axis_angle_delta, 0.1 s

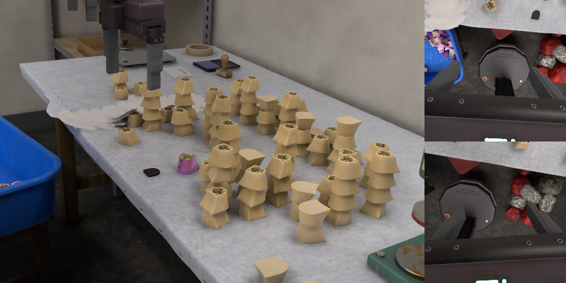R 402 -195 281, 0 0 -100, 24 -97 0, 99. L 425 124 328, 0 0 -100, 0 -100 0, 110. Camera 80 -965 527, 49 78 -40, 86 -51 4

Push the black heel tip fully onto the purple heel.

right position: 2.6 3.8 -1.5; rotation: 0.00 0.00 1.00 18.5; gripper: 8.0
left position: 0.0 0.1 0.0
